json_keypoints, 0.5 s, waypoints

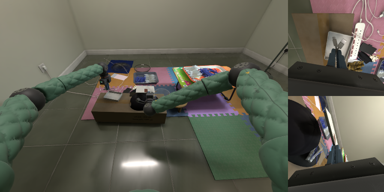R 836 -76 326, 99 -5 -16, 16 -2 99, 1. L 984 292 275, 0 0 -100, 95 -30 0, 7. Camera 145 -3 903, 75 -4 -66, -5 -100 0
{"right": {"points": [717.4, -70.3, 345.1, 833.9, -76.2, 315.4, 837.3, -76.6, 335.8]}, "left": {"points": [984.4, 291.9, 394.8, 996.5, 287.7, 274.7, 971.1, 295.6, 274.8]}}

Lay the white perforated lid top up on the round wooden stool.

{"right": {"points": [708.9, -197.5, 322.0, 826.3, -198.7, 295.5, 829.1, -198.9, 315.4]}, "left": {"points": [980.3, 272.4, 371.2, 991.5, 268.4, 251.2, 968.6, 275.6, 251.3]}}
